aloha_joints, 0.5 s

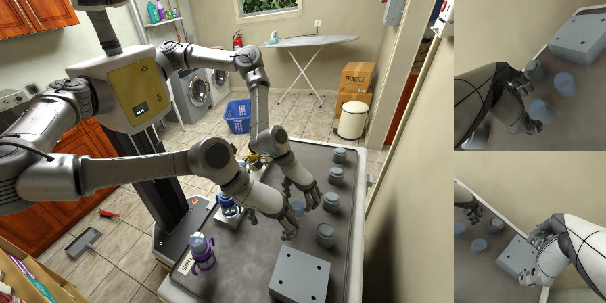R joints 77 62 -88 104 52 -50 69, 736 -229 206, 0 1 -100, 99 14 0, 60, tips 12 13 134, 25 89 136, 6 89 135, -11 90 132. L joints 84 24 -109 76 46 -39 87, 756 -33 72, 0 0 -100, -96 29 0, 61, tips 12 -12 134, 25 -89 135, 7 -89 135, -12 -90 132. Torso joints 825. Base. Camera 853 -501 658, -48 64 -60, 86 49 -16
[1.462, 0.411, -1.906, 1.333, 0.806, -0.676, 1.518, 0.58, 0.012, -0.012, 0.134, 0.025, -0.089, 0.135, 0.007, -0.089, 0.135, -0.012, -0.090, 0.132, 1.342, 1.075, -1.539, 1.807, 0.900, -0.874, 1.197, 0.58, 0.012, 0.013, 0.134, 0.025, 0.089, 0.136, 0.006, 0.089, 0.135, -0.011, 0.090, 0.132, 0.825, 0.000, 0.000, 0.000]

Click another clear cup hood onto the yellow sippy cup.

[1.459, 0.411, -1.906, 1.331, 0.803, -0.674, 1.518, 0.59, 0.012, -0.012, 0.134, 0.025, -0.089, 0.135, 0.006, -0.090, 0.135, -0.012, -0.089, 0.132, 1.315, 1.069, -1.501, 1.805, 0.896, -0.894, 1.180, 0.58, 0.012, 0.012, 0.134, 0.025, 0.089, 0.136, 0.006, 0.089, 0.135, -0.011, 0.090, 0.132, 0.826, 0.000, 0.000, 0.000]
